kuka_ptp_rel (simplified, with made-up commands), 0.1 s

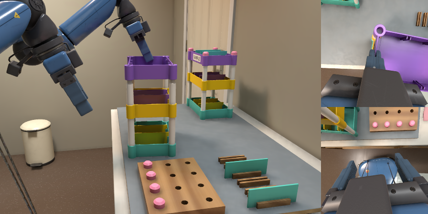R joints -52 -21 136 -19 -99 46, 303 -50 221, 42 0 -91, 1 -100 0, 94. L joints 4 11 117 8 -104 -16, 548 219 285, 40 -11 -91, -26 -97 0, 2. Torso joints 831. Base. Camera 272 -682 394, 32 90 -29, 94 -33 0

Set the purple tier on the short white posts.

L: PTP_REL {A1 0.12, A2 -0.40, A3 -0.21, A4 0.12, A5 0.93, A6 -0.15}
L: GRIP(5.2)
